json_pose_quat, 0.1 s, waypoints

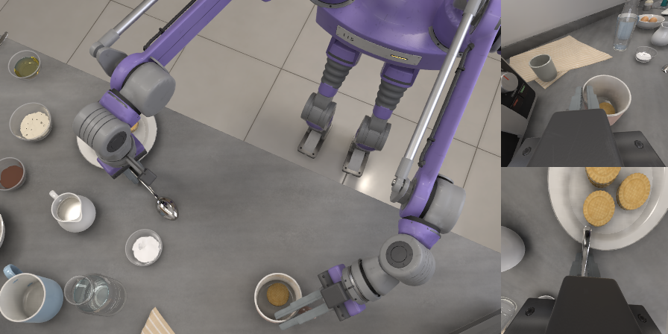R 643 -343 13, 0 0 -100, -93 38 0, 9. L 776 54 88, 66 -56 -50, -64 -76 1, 9. Camera 818 24 951, -30 -16 -94, -43 90 -2
{"right": {"position": [0.643, -0.343, 0.013], "rotation": [0.000, -0.558, 0.830, 0.001], "gripper": 0.009}, "left": {"position": [0.776, 0.054, 0.088], "rotation": [0.173, 0.815, -0.296, 0.467], "gripper": 0.009}}

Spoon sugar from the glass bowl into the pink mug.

{"right": {"position": [0.645, -0.337, 0.023], "rotation": [0.002, -0.561, 0.828, -0.004], "gripper": 0.000}, "left": {"rotation": [0.173, 0.814, -0.296, 0.469], "gripper": 0.000}}
